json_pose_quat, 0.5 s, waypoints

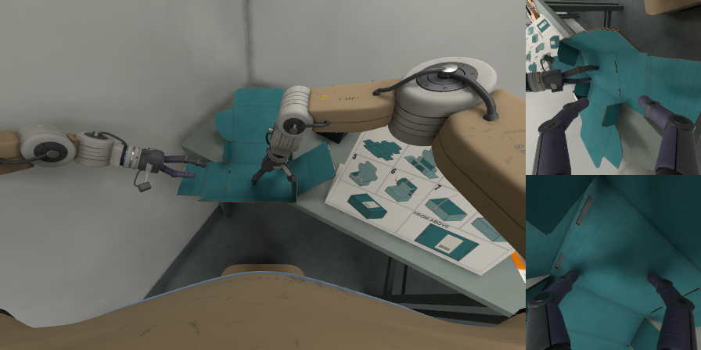R 447 -21 18, 20 14 -97, -56 83 0, 103, tips 0 -60 146, 0 59 147. L 416 211 86, 18 -78 -59, 12 62 -78, 73, tips 0 45 146, 0 -44 147. Base. Head 0 55. Camera 90 2 528, 57 0 -82, 0 -100 0
{"right": {"position": [0.447, -0.021, 0.018], "rotation": [0.119, -0.289, 0.949, 0.038], "gripper": 0.103, "thumb": [0.000, -0.060, 0.146], "index": [0.000, 0.059, 0.147]}, "left": {"position": [0.416, 0.211, 0.086], "rotation": [0.109, 0.017, 0.892, -0.438], "gripper": 0.073, "thumb": [0.000, 0.045, 0.146], "index": [0.000, -0.044, 0.147]}, "base": [0.000, 0.000, 0.000], "head": [-0.001, 0.961]}

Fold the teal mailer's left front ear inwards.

{"right": {"position": [0.446, -0.021, 0.008], "rotation": [0.117, -0.289, 0.949, 0.036], "gripper": 0.106, "thumb": [0.000, -0.059, 0.147], "index": [0.000, 0.063, 0.147]}, "left": {"position": [0.344, 0.188, 0.053], "rotation": [0.082, -0.161, 0.880, -0.439]}}
